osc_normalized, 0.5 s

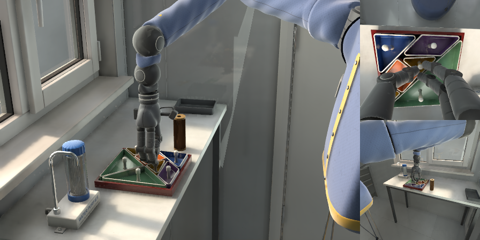R 664 -241 58, -3 7 -100, 10 99 7, 0, tips 0 -13 177, 15 14 179, -15 4 175. Base. Camera 282 1115 746, 20 -91 -37, -98 -20 -2

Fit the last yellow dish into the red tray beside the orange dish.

[-0.004, 0.000, 0.044, -0.004, -0.018, 0.000, 0.85, 0.000, -0.075, 0.011, 0.000, 0.090, 0.015, 0.000, 0.060, 0.007, 0.000, 0.000, 0.000]
